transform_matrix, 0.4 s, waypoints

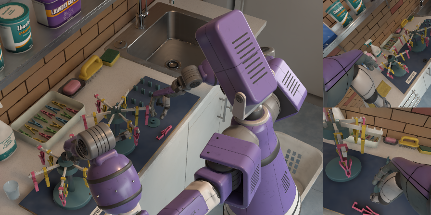R 433 -194 94, -2 39 -92, 99 -10 -6, 20, tips 15 29 125, 24 64 126, 7 64 126, -10 40 66. L 329 399 449, 0 0 -100, -92 39 0, 90, tips 15 6 124, 23 -99 125, 6 -99 125, -10 -40 66. Base. Camera -263 1072 1477, 35 -65 -68, -88 -48 1
right matrix: 0.114 0.993 -0.021 0.433 0.914 -0.097 0.394 -0.194 0.389 -0.064 -0.919 0.094; gripper: 0.020; thumb: 0.015 0.029 0.125; index: 0.024 0.064 0.126; middle: 0.007 0.064 0.126; ring: -0.010 0.040 0.066
left matrix: -0.391 -0.921 0.000 0.329 -0.921 0.391 -0.001 0.399 0.001 0.000 -1.000 0.449; gripper: 0.090; thumb: 0.015 0.006 0.124; index: 0.023 -0.099 0.125; middle: 0.006 -0.099 0.125; ring: -0.010 -0.040 0.066
base: 0.000 0.000 0.000

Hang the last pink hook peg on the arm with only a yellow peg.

right matrix: 0.157 0.988 0.000 0.399 0.986 -0.157 0.049 -0.206 0.049 -0.008 -0.999 0.080; gripper: 0.021; middle: 0.006 0.064 0.126; ring: -0.010 0.041 0.065
left matrix: -0.391 -0.921 0.000 0.329 -0.921 0.391 -0.001 0.399 0.001 -0.001 -1.000 0.449; gripper: 0.091; index: 0.024 -0.099 0.126; middle: 0.006 -0.100 0.126; ring: -0.010 -0.041 0.066
